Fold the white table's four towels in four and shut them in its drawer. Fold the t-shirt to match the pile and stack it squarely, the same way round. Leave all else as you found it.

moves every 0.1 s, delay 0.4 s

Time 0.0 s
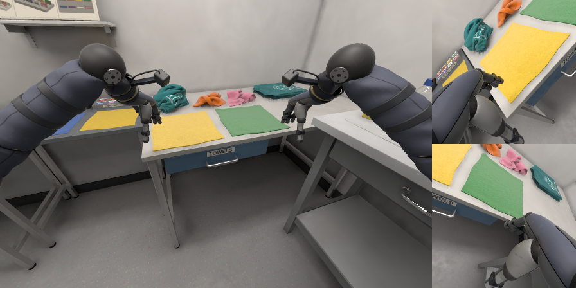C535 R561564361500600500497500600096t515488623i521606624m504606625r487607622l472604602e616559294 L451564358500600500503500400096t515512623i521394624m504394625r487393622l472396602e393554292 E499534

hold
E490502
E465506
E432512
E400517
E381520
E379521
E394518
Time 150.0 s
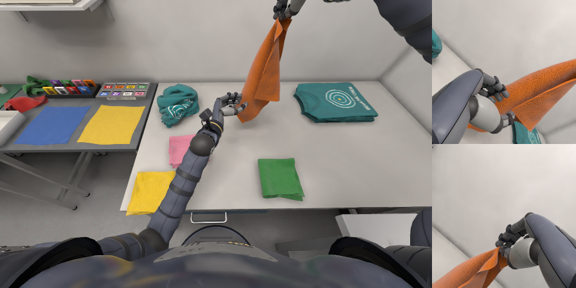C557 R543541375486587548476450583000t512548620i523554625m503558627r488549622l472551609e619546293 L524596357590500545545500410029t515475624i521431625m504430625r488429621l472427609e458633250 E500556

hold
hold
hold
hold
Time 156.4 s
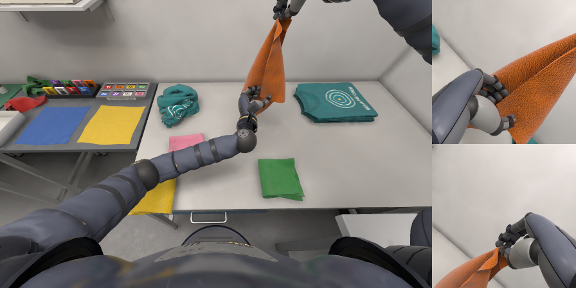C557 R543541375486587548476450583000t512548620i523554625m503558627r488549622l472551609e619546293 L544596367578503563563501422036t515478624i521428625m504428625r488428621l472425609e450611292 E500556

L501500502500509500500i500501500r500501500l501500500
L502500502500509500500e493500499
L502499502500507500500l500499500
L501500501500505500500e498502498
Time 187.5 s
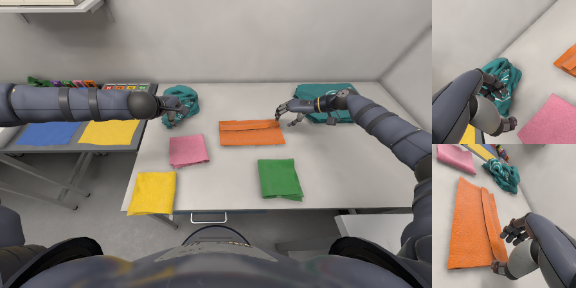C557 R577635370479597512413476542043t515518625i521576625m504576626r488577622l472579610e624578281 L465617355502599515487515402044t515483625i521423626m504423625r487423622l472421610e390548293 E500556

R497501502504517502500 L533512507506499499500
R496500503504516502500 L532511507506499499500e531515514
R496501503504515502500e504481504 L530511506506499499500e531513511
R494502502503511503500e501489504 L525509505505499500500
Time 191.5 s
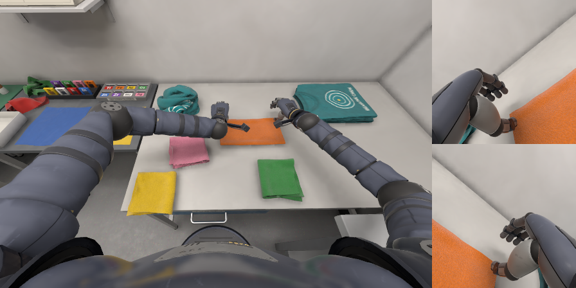C557 R572641389491588546482453587046t515517625i521577625m504578626r488578622l472580610e616599274 L510641382504588547493547412046t515484625i521422626m504422625r487422622l472420610e438575313 E500556

L500500500
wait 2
R500498498499496500500 L498497499499500500500
R500496496498492499500m500499500r500499500l500499500 L496494497498500500500
R501494494497488498500 L494490496497500500500
R501495492496485498500t500501500i500499500 L493489496497500500500e491487502
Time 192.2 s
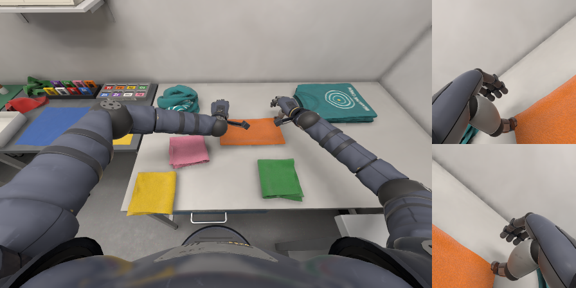C557 R572640390491588546482453587046t515517625i521577625m504578626r488578622l472580610e616599275 L511640384504588547492547412046t515484625i521423626m504422625r487422622l472420610e438575313 E500556

R503496494497488499500 L493490497498500501500
R503497496498492499500 L495494497498500501500
R502498496497493499500e504475509 L496496497498500500500
R501498496497494499500 L495496498498500500500
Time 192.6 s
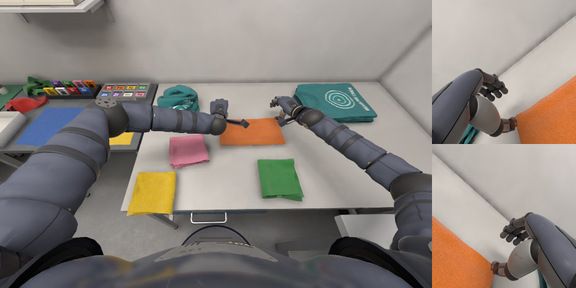C557 R572639388487590542472456585046t515517625i521577625m504577626r488577622l472580610e620590277 L509638382504590544492544411046t515484625i521423626m504422625r487422622l472420610e435573313 E500556

R501498497498494500500m500499500r500499500l500499500e501482507 L495495498
R502498496498491499500 L493493496498500500500
R503497494497487498500t500501500i500499500m500499500r500499500 L489490494497500500500
R502498492496484498500l500499500 L486488494496500500500
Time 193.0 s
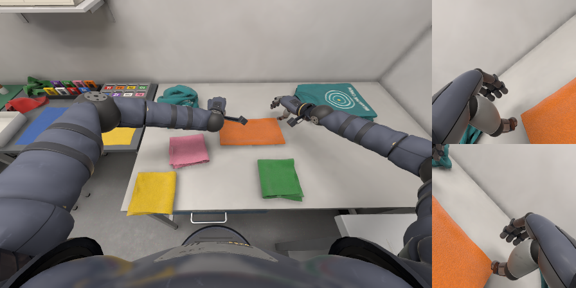C557 R573637386483592536458460582044t515517625i521576625m504577626r488577622l472580610e624576282 L507634381504591541492542409046t515484625i521422626m504422625r487422622l472420610e432569314 E500556

R501497492496483498500i500499500m500499500r500499500 L486489493496500500500
R500499492496483498500t500501500i500499500l500499500 L484490492496500501500
R501500492497483498500t500502500i500499500m500498500r500499500 L483490492496500501500e484486497
R502502491498483498500t500501500m500499500r500499500l500499500 L482489492496501500500e482483496
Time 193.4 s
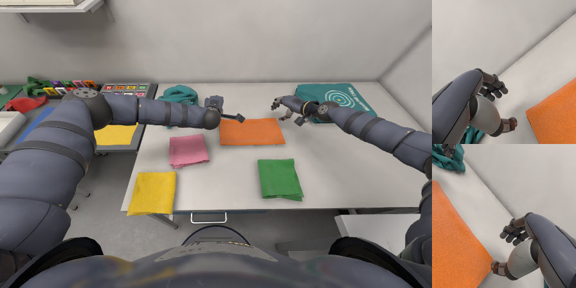C557 R574637384481593530447464577044t515517625i521576625m504576626r488576622l472579610e624576281 L503631379504592539492539408046t515484625i521422626m504422625r487422622l472420610e428566313 E500556

R502502491499483498500t500501500i500499500m500499500r500499500 L480489492496501500500e479485494
R502503490500483498500t500501500r500499500l500498500 L478490491496501501500
R501504490499483498500i500498500m500499500r500499500l500499500 L477490490496501501500
R501507490499483497500t500501500r500499500l500498500e490499512 L475490490496501500500
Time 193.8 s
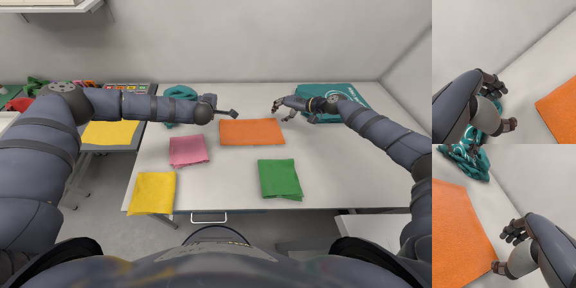C557 R574636380477595520428470562041t515519625i521575625m504575626r488575622l472578610e622579283 L496627376503594533492533406046t515484625i521422626m504422625r487422622l472420610e421561312 E500556

R501507491499483498500t500502500m500498500r500498500l500499500e488498514 L474490490496501500500
R502507492499483498500m500499500r500499500 L472491489496500501500
R501508493499483497500i500499500m500499500r500499500l500499500 L471491488496500501500
R500509494499484497500 L469491487496501500500
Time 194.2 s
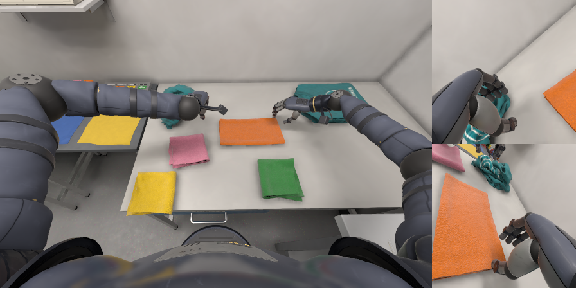C557 R575638375476596513413473542039t515520625i521574625m504574626r488574622l472576609e619581286 L487622371503596528490528404046t515484625i521422626m504422625r487422622l472420610e411555308 E500556

R500508496499484497500 L468491487496501500500e473488479
R500508497499486498500 L467491486495501501500e473486477
R500507499499491499500 L466492485494501501500e475488476
R500508500499496499500 L463492483493501501500e472489471
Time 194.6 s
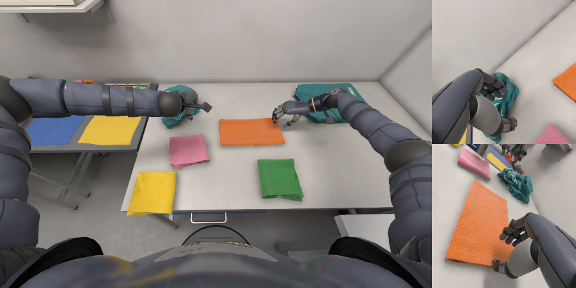C557 R576641371477597506405476518036t515521625i521572625m504572625r488573622l472575609e613581292 L475618366502597522490522403046t515484625i521423626m504422625r487422622l472420610e400551302 E500556

R500509500 L459492480493502501500e473490467
R500510499 L457492478493502501500
R500511499 L455493478493501501500
R499509500 L461494481493501501500
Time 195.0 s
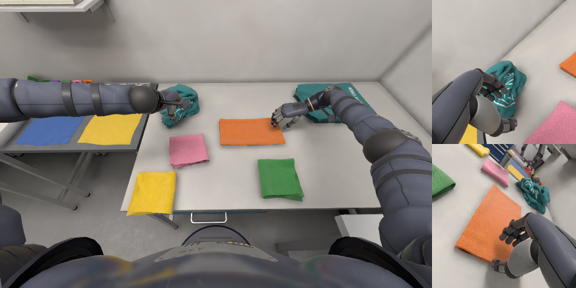C557 R576645370479598500402479499036t515521625i521572625m504572625r488573622l472575609e604581300 L461614359502599515488515402046t515484625i521422626m504422625r487422622l472420610e388546291 E500556

R499507500 L471496486495501501500
R500504500 L484498492497501501500
R501503500
hold
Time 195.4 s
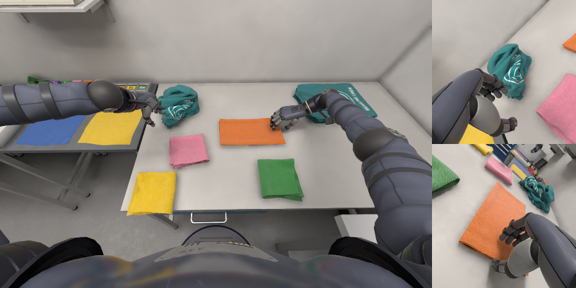C557 R576649370479598500402479498036t515521625i521572625m504572625r488573622l472575609e600583302 L442611350501600505486505401046t515484625i521422626m504422625r487422622l472420610e376543275 E500556

hold
Rt499499500
hold
Rt499500500i500499500m500499500r500495500l500495500 L500500500
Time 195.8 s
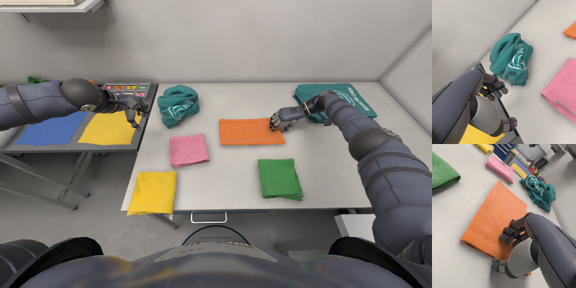C557 R576650370479598500402479498035t515522624i521572625m504572625r488573622l472575609e598583303 L434610345501600500484500401046t515484625i521422626m504422625r487422622l472420610e372543267 E500556

R499503500t500510498i500494499m500497499r500494500l500494500
R499503500500500501500t501522494i500488497m500494498
R498502500t503535486i500481494m500490496r500497500l501497500
R499500500500500502500t504535483i499480493m500488496r500497500l501497500
Rt503524488m500490498r500496500l500496500
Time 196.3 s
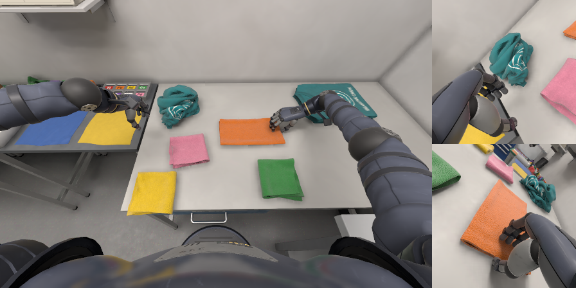C557 R576650370480598500402480498034t516523624i521571625m504572625r488572622l472574610e598583302 L434610345500600500484500401046t515484625i521422626m504422625r487422622l472420610e372543267 E500556

R499500500500500501500i499484495m500493499r500496500l500496500
R499500500500500502500t504521488i500482494m500493498r500496500l500496500
R499500500t504523487i500480493m501491497r500496500l500496500
R499500500500500502500r500496500l500496500
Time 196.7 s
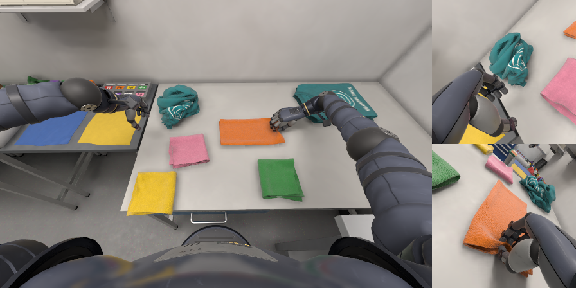C557 R576651370478598499402478498001t517546618i521561623m504563622r488566622l473568610e597584302 L434610345500600500484500401046t515484625i521422626m504422625r487422622l472420610e372543267 E500556

Rt504525486i500479492m501491497r500496500l500496500
R500501500500500502500t504525485m500490496
R500501500500500502500t504526485i500478491r500498500
R499500500500500502500t503526484m500489496r500498500l500498500e484498509
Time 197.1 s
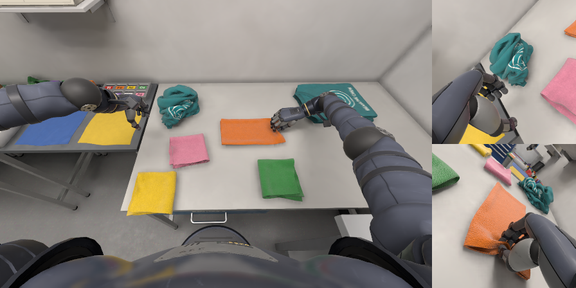C557 R575651370475597500403475498000t516546619i520561624m504561623r488560622l472562610e595584303 L434610345500600500484500401046t515484625i521422626m504422625r487422622l472420610e372543267 E500556

R499500500500500502500t502526484i496477491r500498500e481497510
Rt501526484i492479491r500498500l500498500e487498507
Ri490480492m501492497r500498500l500498500
Rt502526484m501491497r500498500
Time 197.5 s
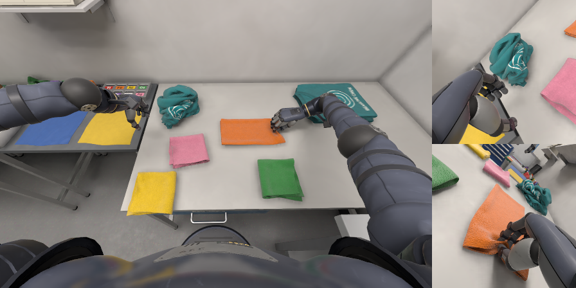C557 R575651370472596500404472498000t519547619i524560625m504558623r488557622l472559610e592584305 L434610345500600500484500401046t515484625i521422626m504422625r487422622l472420610e372543267 E500556

Rt503526484i490480492l500498500
Ri493478490m501490497r500498500
Rt504526483m502489496l500498500
R500501499t504527483i491478490r500498500
